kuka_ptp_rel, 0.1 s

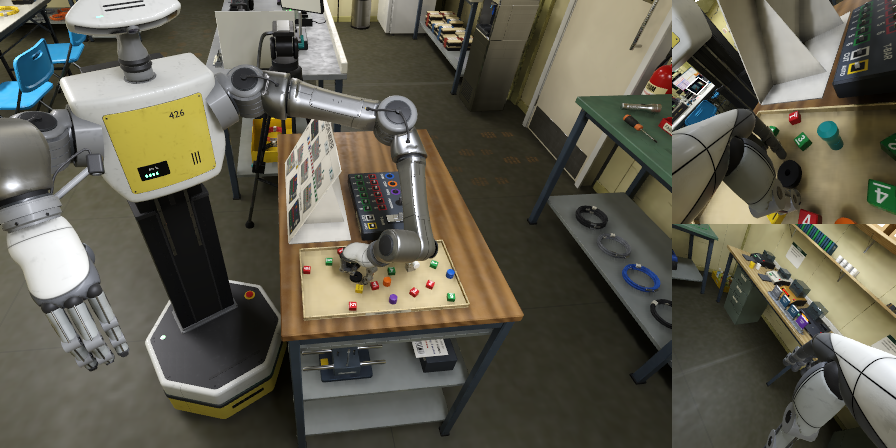R joints 79 66 -37 102 -107 98 -133, 606 -223 423, 0 0 -100, 100 0 0, 104, tips 9 -10 133, 25 112 135, 7 113 135, -11 113 131. L joints 65 64 -92 81 -61 86 39, 483 328 20, -2 -1 -100, 95 31 -2, 28, tips 14 -20 134, 16 -81 135, 7 -47 80, -11 -43 71. Torso joints 789. Base. Camera 1033 -152 899, -59 43 -69, 57 82 3

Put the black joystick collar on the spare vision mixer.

R: PTP_REL {A1 0.02, A2 -0.06, A3 -0.04, A4 -0.09, A5 -0.04, A6 -0.01, A7 -0.04}
L: PTP_REL {A1 -0.10, A2 -0.15, A3 -0.03, A4 -0.24, A5 -0.02, A6 -0.04, A7 -0.13}
L: GRIP(28.1)
